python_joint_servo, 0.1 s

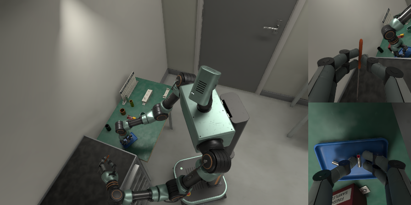R joints 28 2 51 2 -79 -30, 551 -255 22, 0 0 -100, 88 48 0, 10, tips 0 -14 145, 12 13 147, -12 13 147. L joints 32 4 85 77 -85 -17, 615 41 427, 22 -95 -22, -71 0 -71, 0, tips 0 10 145, 12 -8 146, -12 -8 146. Torso joints 868. Base. Camera 293 512 1533, -1 -58 -81, -98 18 -12
right.servo_j([0.481, 0.032, 0.898, 0.030, -1.378, -0.517])
right.gripper.move(0.010)
right.move_thumb(0.000, -0.014, 0.145)
right.move_index(0.012, 0.013, 0.147)
right.move_middle(-0.012, 0.013, 0.147)
left.servo_j([0.558, 0.068, 1.486, 1.341, -1.477, -0.303])
left.gripper.move(0.000)
left.move_thumb(0.000, 0.010, 0.145)
left.move_index(0.012, -0.008, 0.146)
left.move_middle(-0.012, -0.008, 0.146)
torso.move(0.868)
base.move(0.000, 0.000, 0.000)

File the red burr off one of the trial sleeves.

right.servo_j([0.487, 0.031, 0.883, 0.029, -1.369, -0.516])
right.move_thumb(0.000, -0.014, 0.146)
left.servo_j([0.559, 0.068, 1.484, 1.341, -1.477, -0.304])
left.move_thumb(0.000, -0.005, 0.138)
left.move_index(0.012, 0.003, 0.142)
left.move_middle(-0.012, 0.003, 0.142)
